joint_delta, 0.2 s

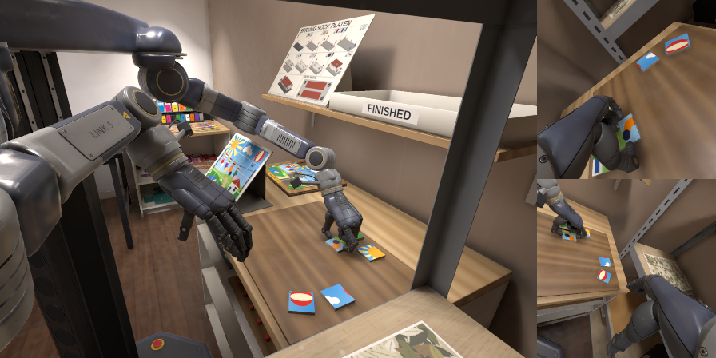R joints 32 77 -95 136 41 -103 98, 343 -81 174, 0 0 -100, 100 0 0, 96, tips 15 -12 123, 21 106 124, 4 106 125, -13 107 122, -28 104 102. L joints 52 65 -99 73 85 -41 -29, 558 199 10, 0 0 -100, -70 71 0, 28, tips 16 -17 107, 16 -77 108, 6 -43 74, -10 -40 66, -22 -39 60. Torso joints 623. Base. Camera 535 -444 458, -23 89 -39, 97 26 1

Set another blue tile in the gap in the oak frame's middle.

L499500500500500500501485t500496500i500504499m500500497r500500497l501500497 B500500500
